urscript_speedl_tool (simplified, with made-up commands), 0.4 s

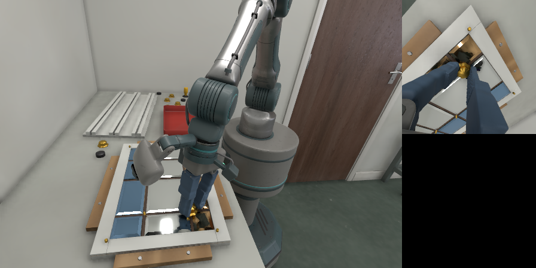R -2 372 333, -14 98 -14, -72 -20 -67, 22. Base. Camera 405, 4 48 88, 100 -8 0

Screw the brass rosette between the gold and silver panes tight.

speedl(in_tool([-0.018, -0.005, -0.001, -0.02, -0.32, 1.58]), a=5)
rq_move(255)
set_base([0.000, 0.000, 0.000])
